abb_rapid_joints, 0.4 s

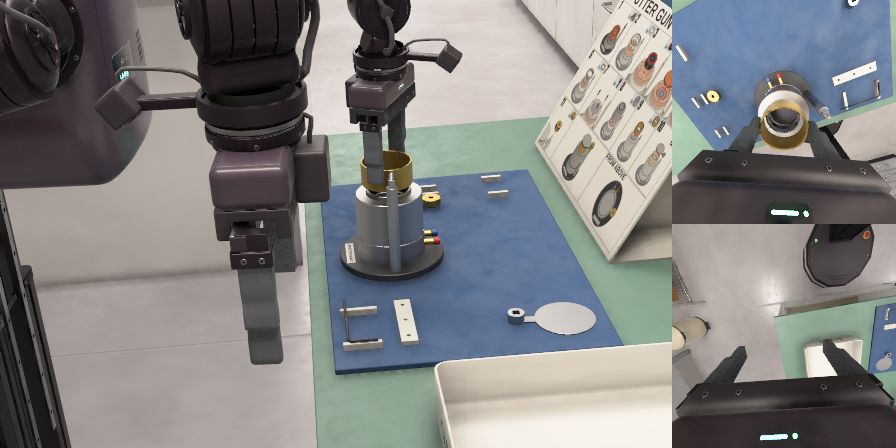R joints 15 136 -16 115 -72 41 109, 335 -466 314, 0 0 -100, 0 100 0, 110. L joints 118 38 -122 119 -68 12 -34, 409 152 147, 0 0 -100, -37 -93 0, 66. Torso joints 787. Base. Camera 426 -1080 672, -6 89 -44, 100 4 -7
T_ROB_R: MoveAbsJ [14.5,135.6,-15.7,114.8,-71.7,40.7,109.2], vmax, fine, tool0;
T_ROB_R: g_MoveTo 110.0;
T_ROB_L: MoveAbsJ [117.5,38.3,-121.6,119.5,-67.8,11.9,-34.2], vmax, fine, tool0;
T_ROB_L: g_MoveTo 65.8;
Set_torso [786.9];
Set_base [0.0,0.0,0.0];

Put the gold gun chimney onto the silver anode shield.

T_ROB_R: MoveAbsJ [14.5,135.6,-15.6,114.8,-71.7,40.7,109.2], vmax, fine, tool0;
T_ROB_L: MoveAbsJ [117.0,38.3,-121.8,119.4,-67.4,11.1,-34.2], vmax, fine, tool0;
T_ROB_L: g_MoveTo 55.9;
